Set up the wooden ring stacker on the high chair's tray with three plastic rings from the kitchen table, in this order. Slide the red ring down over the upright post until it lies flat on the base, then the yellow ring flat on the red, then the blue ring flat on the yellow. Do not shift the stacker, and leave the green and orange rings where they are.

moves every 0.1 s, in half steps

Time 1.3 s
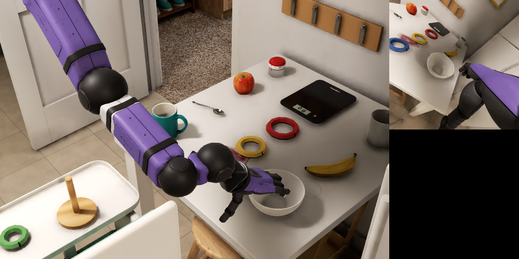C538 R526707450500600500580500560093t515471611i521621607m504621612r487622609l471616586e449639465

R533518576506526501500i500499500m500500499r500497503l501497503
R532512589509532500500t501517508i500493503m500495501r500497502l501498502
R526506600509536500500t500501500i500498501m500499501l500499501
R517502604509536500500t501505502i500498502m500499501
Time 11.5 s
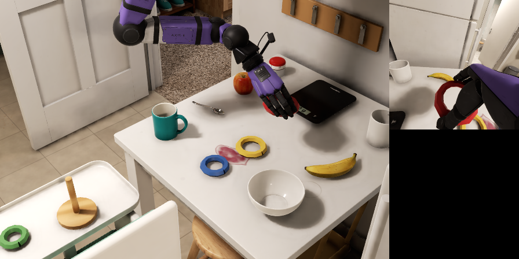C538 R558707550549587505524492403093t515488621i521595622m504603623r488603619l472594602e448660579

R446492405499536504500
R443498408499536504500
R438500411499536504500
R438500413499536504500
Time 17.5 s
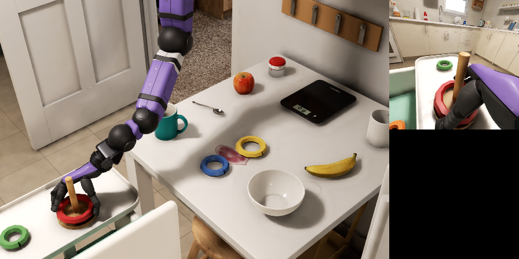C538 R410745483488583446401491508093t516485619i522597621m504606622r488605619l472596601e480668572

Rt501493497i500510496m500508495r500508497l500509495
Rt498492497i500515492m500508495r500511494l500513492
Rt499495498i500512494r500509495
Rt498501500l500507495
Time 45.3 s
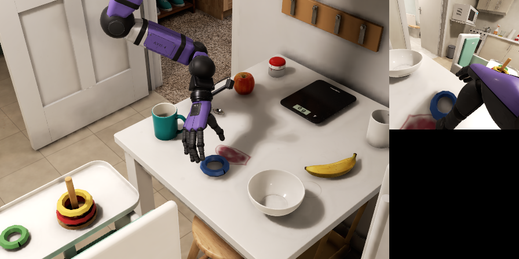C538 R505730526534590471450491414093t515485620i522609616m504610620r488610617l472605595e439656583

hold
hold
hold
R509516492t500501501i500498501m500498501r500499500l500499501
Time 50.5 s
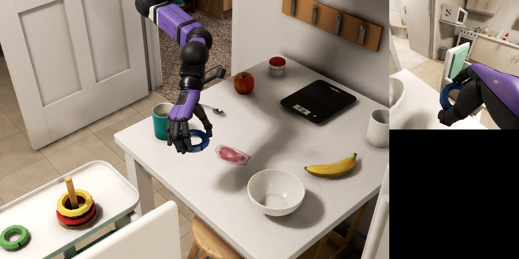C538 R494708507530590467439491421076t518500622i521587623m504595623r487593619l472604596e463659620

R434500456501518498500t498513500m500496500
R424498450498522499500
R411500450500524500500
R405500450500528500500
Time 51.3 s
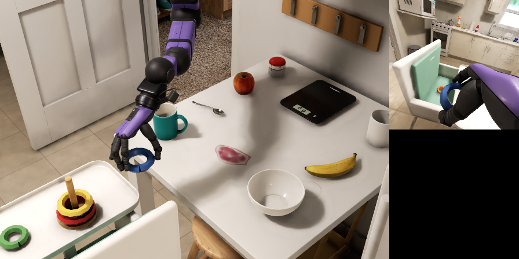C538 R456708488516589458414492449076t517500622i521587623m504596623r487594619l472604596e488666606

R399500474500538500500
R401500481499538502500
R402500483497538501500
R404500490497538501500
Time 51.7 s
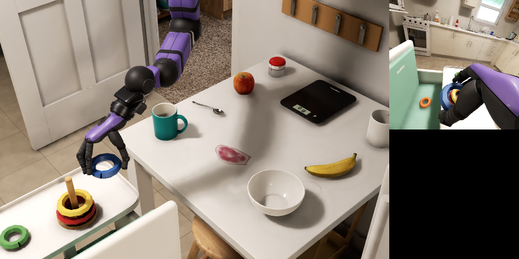C538 R434708484505589455404492474076t517500622i521587623m504596623r487594619l472604596e487669591

R408502492497538501500
R417504496497536501500
R425504499496532501500
R443508501496524501500
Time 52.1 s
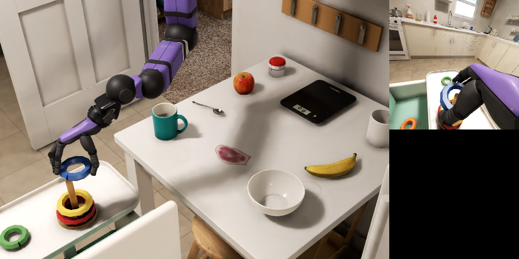C538 R416708482493588452400492500076t517500622i521587623m504596623r487594619l472604596e484668579

R461510502497518501500
R480506502
R494502500
hold
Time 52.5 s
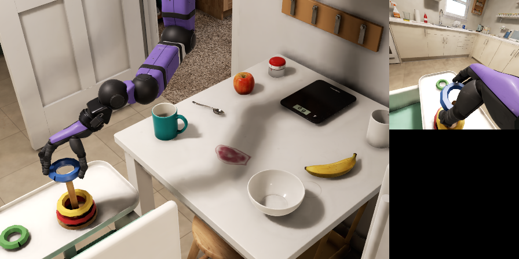C538 R410709483489587452401491508076t517500622i521587623m504596623r487594619l472604596e482668575

hold
R503518499
R503540497
R503560499
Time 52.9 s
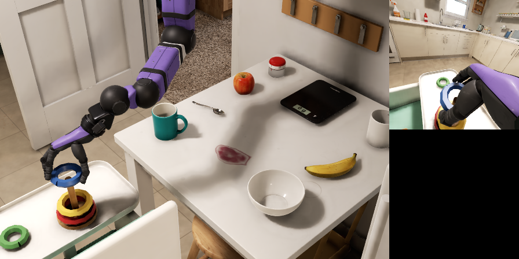C538 R411715482488587452401491508076t517500622i521587623m504596623r487594619l472604596e482668576

R500570500
R499574502t500512501
R502570501
R502556501
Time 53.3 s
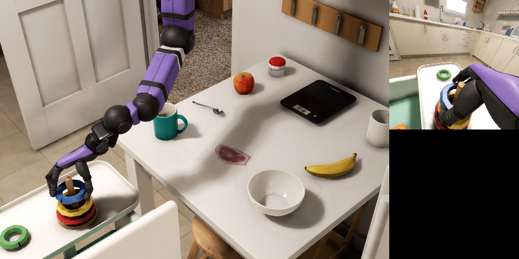C538 R411730482488587452401491508077t517500622i521587623m504595623r487594619l472604596e482668575

R500542500
R499528502
R500520500
hold
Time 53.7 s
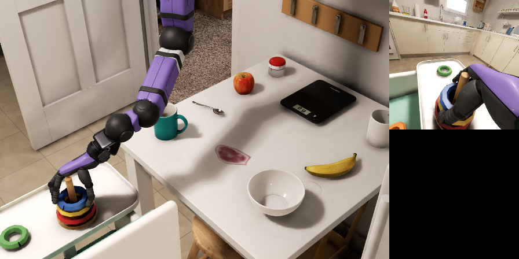C538 R411735482488587452401491508076t517500623i521587623m504595623r488593619l472604596e481668573

R500506500
hold
R501504503
R501504503501500498500t500509500i499495500m501497500
R501502503t500503500i500498500m500499500r500499500
R499500502t500499500i500501500m500501500r500501500l500501499
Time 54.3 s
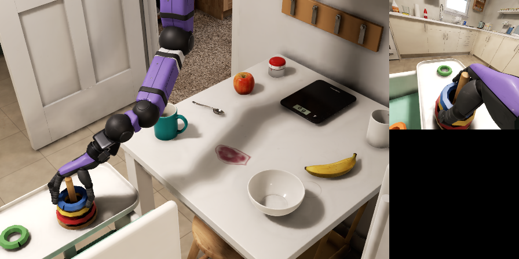C538 R411735482488587452401491508076t518500622i521587623m504595622r488593619l472604596e481668573

Rt500498500i500502500m500502500r500502500l500502498
Rt500497500i500504500m500504500r500504500l500504497
Rt500496500i500504499m500505500r500505500l500505497
Rt499491499i500515496m500508500r500507501l500508494
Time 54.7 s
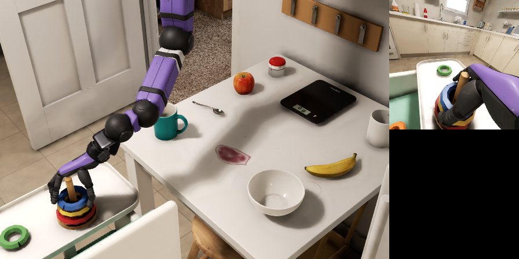C538 R411735482489587452401491508084t518496622i521591622m504599623r488597619l472608594e481668573

Rt498494500i500512497r500505501l500504497
R500496500t498499500i500508498m500502500r500504500l500499500
R500478500t498493497i500509496m500507497r500510496l499505495
R500454500t499487494i500514492m500513493r500516492l497511489
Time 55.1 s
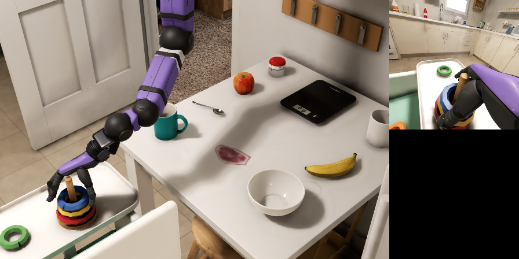C538 R410734482489587452401492508093t516491622i521603619m504605622r488604619l472611591e481668573

R501428498t500486494i500514492m500513493l498509491
R501408498t499491496i500511493r500507495l499503497
R501396492r500503498l501497503
R499394485t500499499i500500499m500501499r500501499l501496505
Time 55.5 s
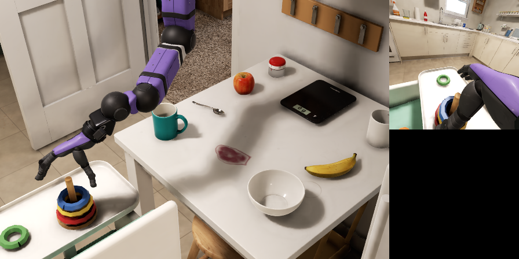C538 R411715482489587452401492508093t515477616i521619611m504618615r488618612l470619583e482668575

R496406467l501495506
R496424455l501496504
R496454453
R496480461
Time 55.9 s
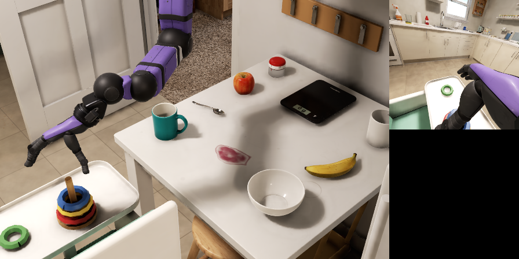C538 R410699474489587452401492508093t515477616i521617611m504618615r488618612l471614589e480666566

R497496478
hold
hold
R502500501
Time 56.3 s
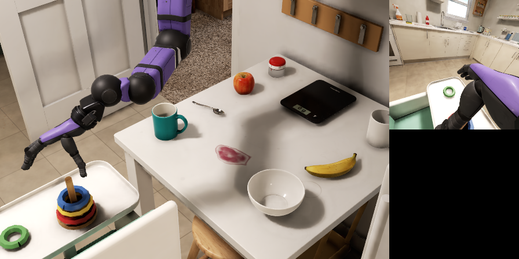C538 R410699471489587452401492508093t515477616i521617611m504618615r488618612l471613589e479666562

hold
R500500500
hold
hold
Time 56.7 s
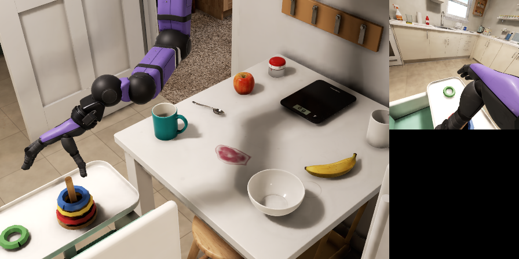C538 R410699471489587452401492508093t515477616i521617611m504618615r488618612l471613589e479666562

hold
hold
hold
hold
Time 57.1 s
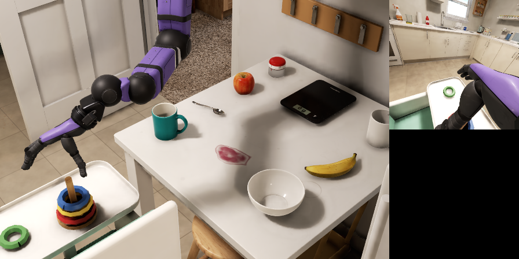C538 R410699471489587452401492508093t515477616i521617611m504618615r488618612l471613589e479666562

done
